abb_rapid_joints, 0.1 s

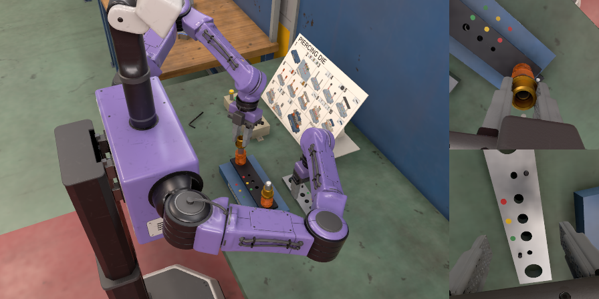R joints 80 29 87 93 -69 -100 6, 501 -73 66, 1 0 -100, -100 1 -1, 80. L joints 120 47 61 127 -42 -84 -55, 354 119 166, -16 -10 -98, -52 85 0, 28. Torso joints 812. Base. Camera -37 -735 1077, 26 65 -71, 93 -37 -1
T_ROB_R: MoveAbsJ [79.9,29.0,87.4,93.2,-68.9,-99.7,6.0], vmax, fine, tool0;
T_ROB_R: g_MoveTo 79.8;
T_ROB_L: MoveAbsJ [119.6,46.5,60.6,126.7,-42.3,-83.7,-55.0], vmax, fine, tool0;
T_ROB_L: g_MoveTo 28.1;
Set_torso [812.3];
Set_base [0.0,0.0,0.0];

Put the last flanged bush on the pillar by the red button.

T_ROB_L: MoveAbsJ [115.9,46.0,59.4,126.6,-47.6,-80.7,-55.3], vmax, fine, tool0;
T_ROB_L: g_MoveTo 18.1;
Set_base [-0.1,0.0,0.0];
